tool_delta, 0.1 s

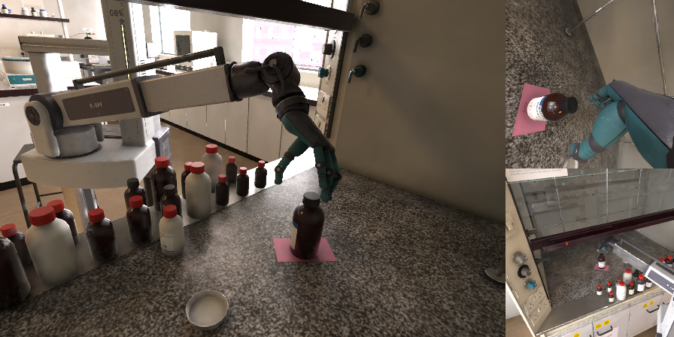R 107 239 459, -26 90 -35, 82 1 -57, 86, tips 15 -3 122, 21 98 121, 4 98 123, -12 99 119, -28 96 101. Camera 410, 2 41 91, 100 -5 0

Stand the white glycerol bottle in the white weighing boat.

R477482512486501472500t500500500i500500500m500500500r500500500l500501500
